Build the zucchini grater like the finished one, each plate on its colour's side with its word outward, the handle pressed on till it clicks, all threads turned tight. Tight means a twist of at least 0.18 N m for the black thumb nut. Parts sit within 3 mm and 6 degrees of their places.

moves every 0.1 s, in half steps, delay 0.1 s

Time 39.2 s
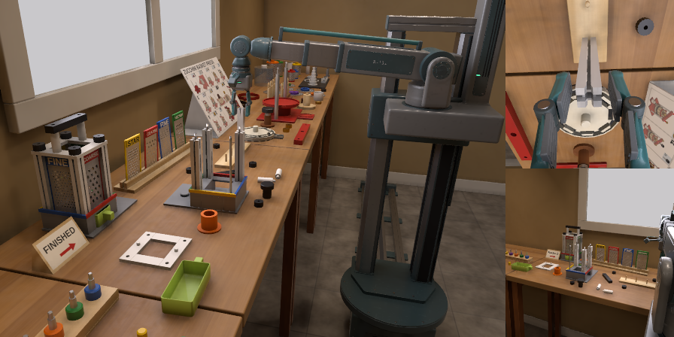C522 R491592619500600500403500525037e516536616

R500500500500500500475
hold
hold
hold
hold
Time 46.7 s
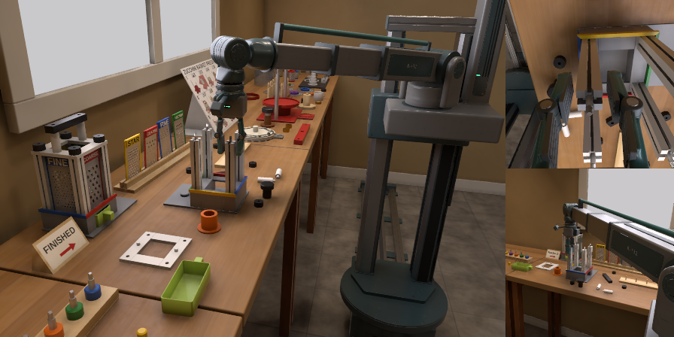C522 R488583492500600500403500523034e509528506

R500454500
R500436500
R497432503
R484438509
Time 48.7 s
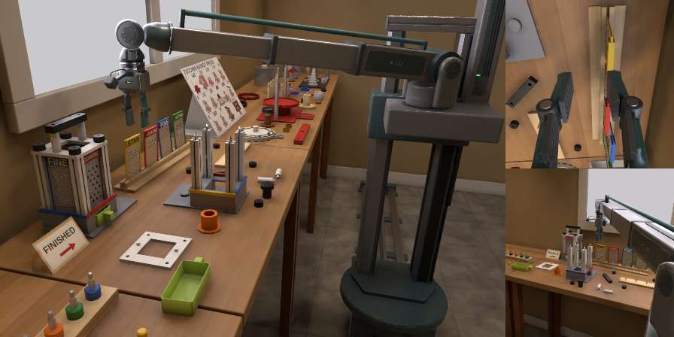C522 R420577528500600500405500532034e444523536

R478534512
R494526503
hold
hold
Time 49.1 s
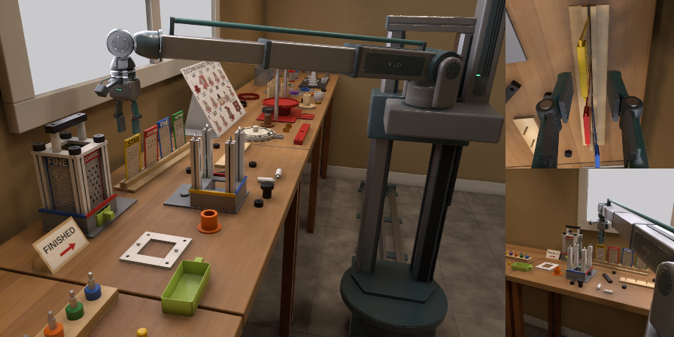C522 R415582531500600500405500532034e439528538

hold
hold
R500516500
R500532500
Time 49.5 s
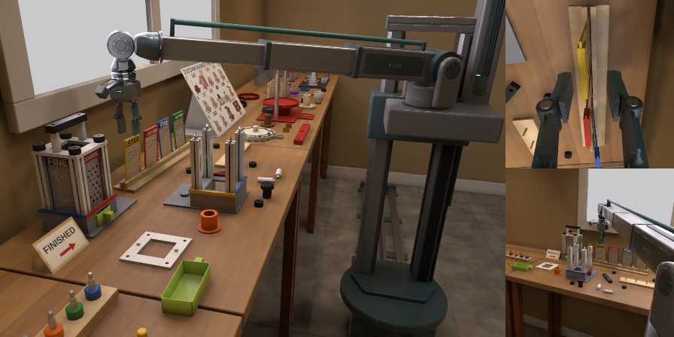C522 R415583531500600500405500532034e439528538

R500542500
R500536500
R500524500
hold
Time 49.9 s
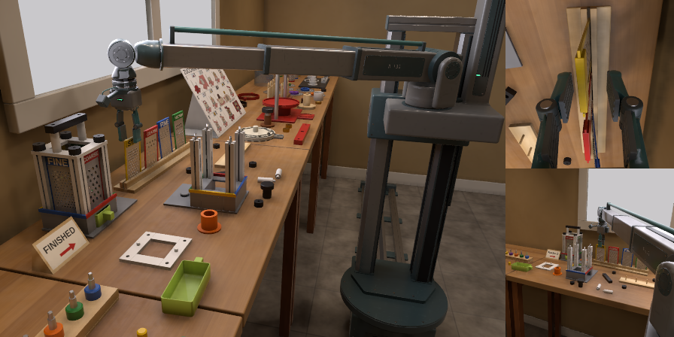C522 R415589531500600500405500532034e439533538

hold
R500500500500500500466
hold
hold
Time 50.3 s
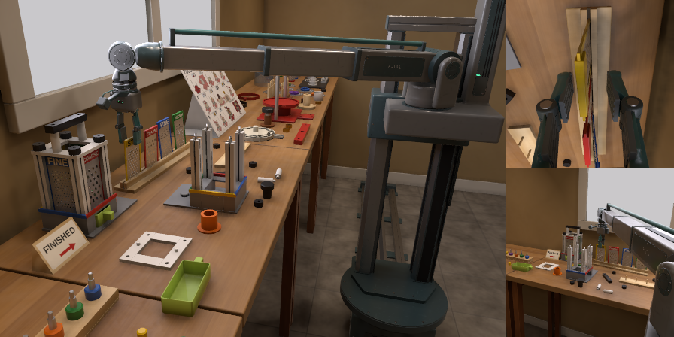C522 R415590531500600500405500532034e439535538

hold
hold
hold
hold
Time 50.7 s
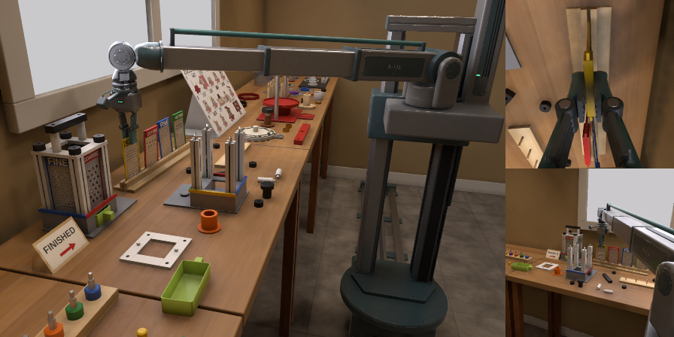C522 R415590531500600500405500532007e439534538

hold
hold
hold
R500478500
R500456500500502500500
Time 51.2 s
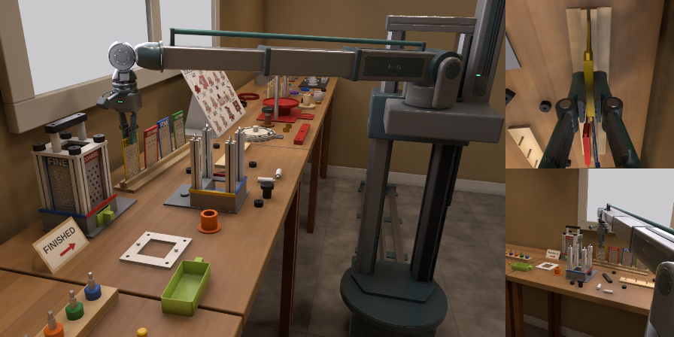C522 R415590531500600500405500532007e439534538

R503442497500504500500
R512442495500510500500
R528438483500522500500
R548428472500536500500
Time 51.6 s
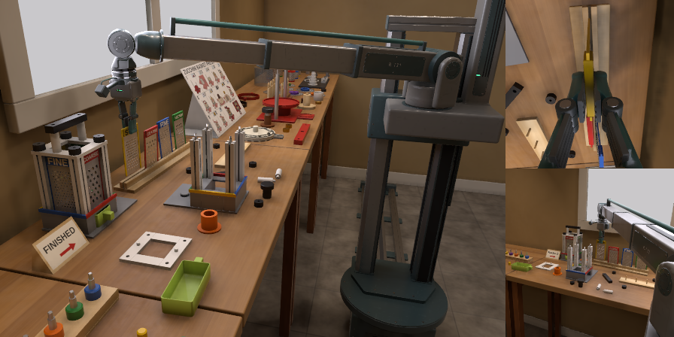C522 R416581531500600500406500535007e439527538

R569414460500550500500
R582402454500560500500
R593396447500566500500
R597394446500568500500
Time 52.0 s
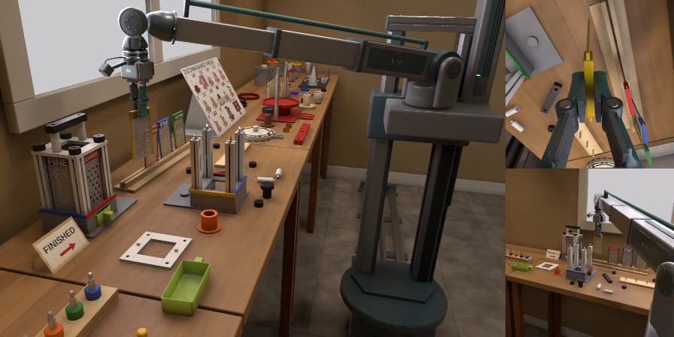C522 R427566524500600500421500561007e449515533

R600396446500568500500
R602400446499568499500
R608406446499568499500
R612414445499568499500
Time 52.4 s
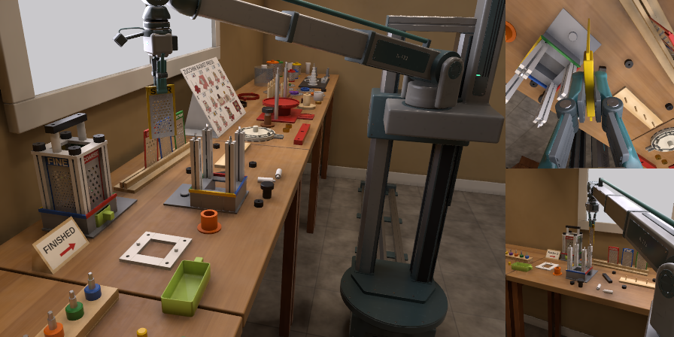C522 R444549515499600500450500587007e465500525

R617426441501570499500
R618442436501570499500
R611472432500568500500
R597500431499564499500
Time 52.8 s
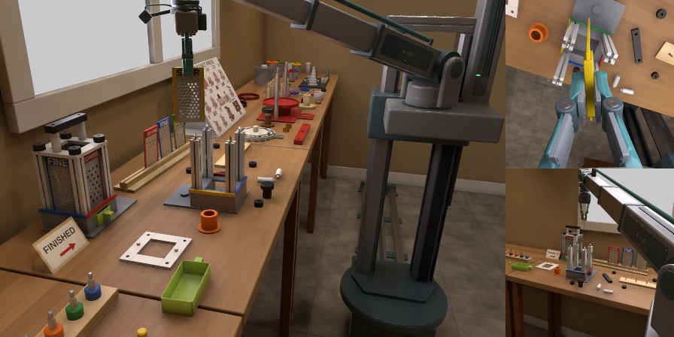C522 R464537505500600501489499599007e483488517

R573524440499554499500
R548536452499542499500
R525540471500526500500
R510536485
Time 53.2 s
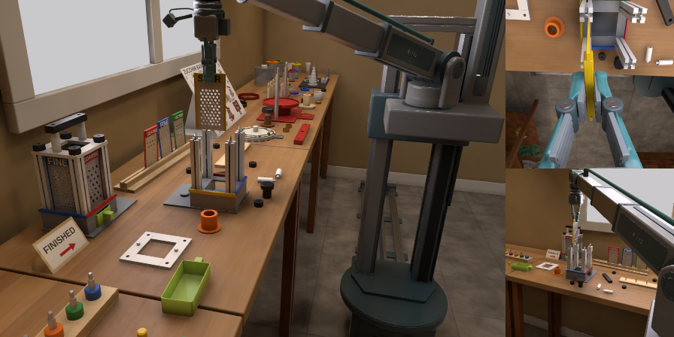C522 R476540495500600500519500598007e496490508

R502524496
hold
R500504500
hold
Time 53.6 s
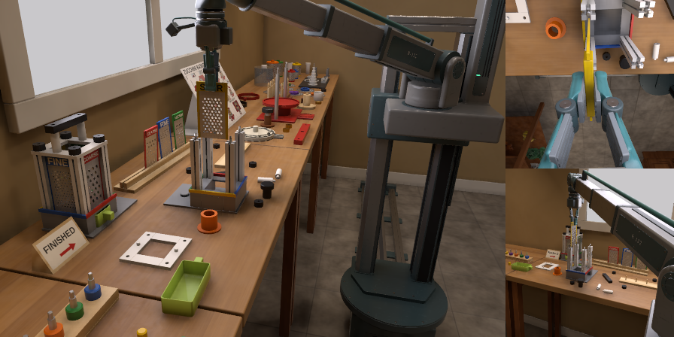C522 R477544494500600500522500597007e498494507

hold
R500508500
R500516500
R500530500
R500544500
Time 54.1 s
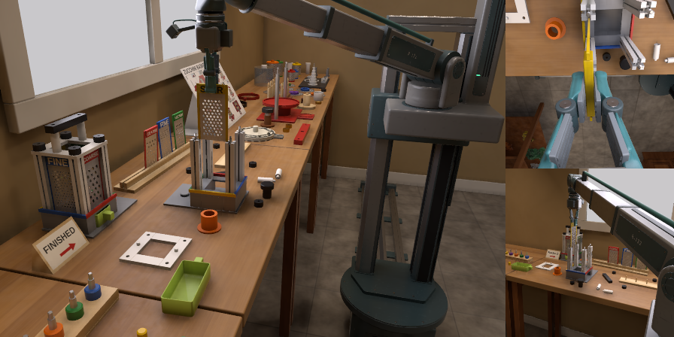C522 R477546494500600500522500598007e498495507

R500568500
R500590500
R500608500
R500612500
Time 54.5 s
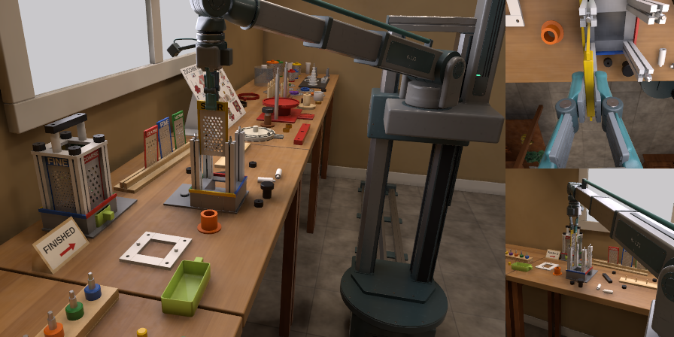C522 R477558494500600500522500598007e498504507

R501606501
R500594500
R500572500
R500552500
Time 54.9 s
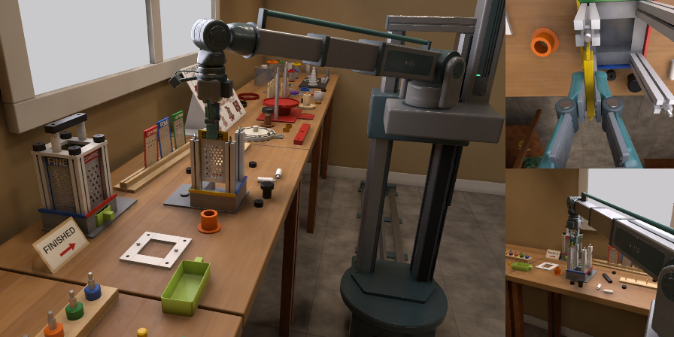C522 R477575494500600500522500598007e498520507

R500528500
hold
hold
hold
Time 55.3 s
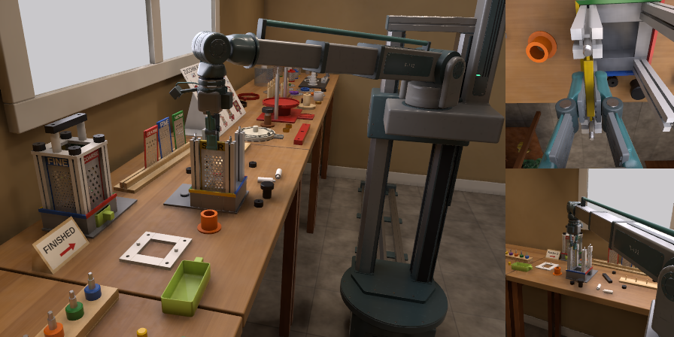C522 R477580494500600500522500598007e498526507

R500500500500500500515
hold
hold
hold
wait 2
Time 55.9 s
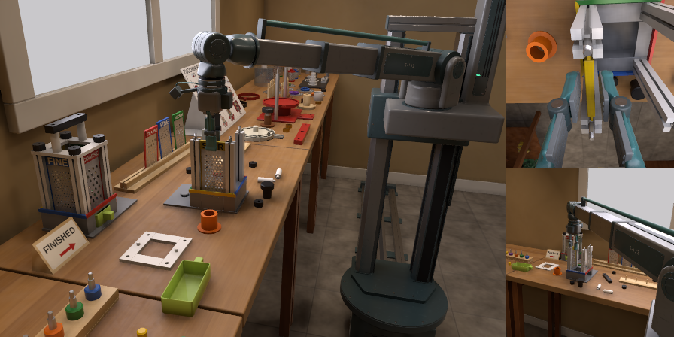C522 R477580494500600500522500598022e498526507

R500486500
R500464500
R498446504500498500512
R495442510500494500500
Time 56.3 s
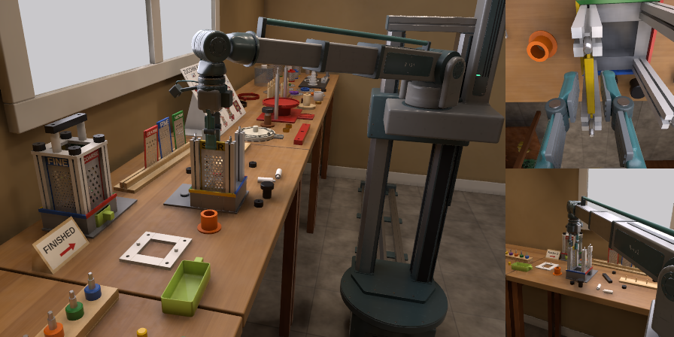C522 R477578494500600500522500598022e498525507

R481446526500480500500
R464448550500460500500
R442454579500442500500
R421464600500428500500
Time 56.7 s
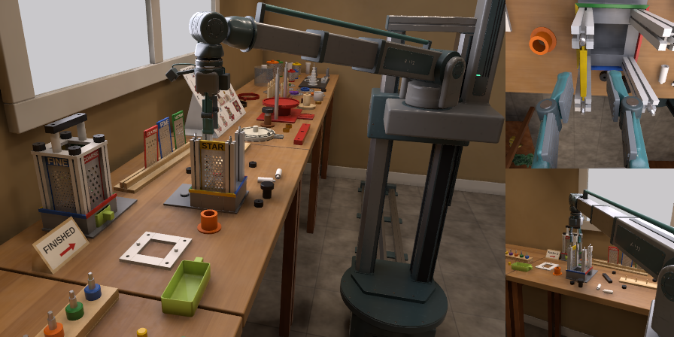C522 R474569498500600500512500599034e496516511

R404480614501422499500
R397502618501420499500
R392520616500422500500
R392532616500422500500
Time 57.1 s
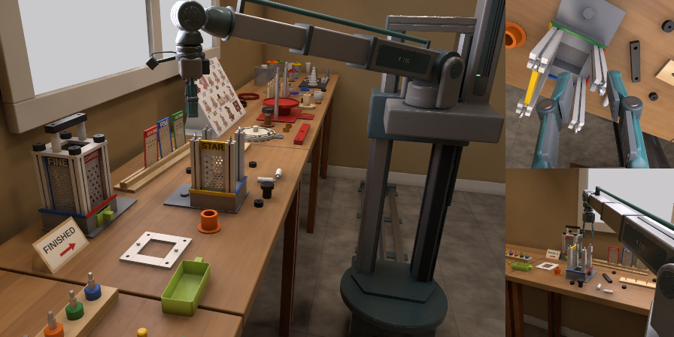C522 R460564516500600500470500595034e482512526

R391538615500424500500
R393542613500424500500
R397544609500424500500
R403544604501426501500
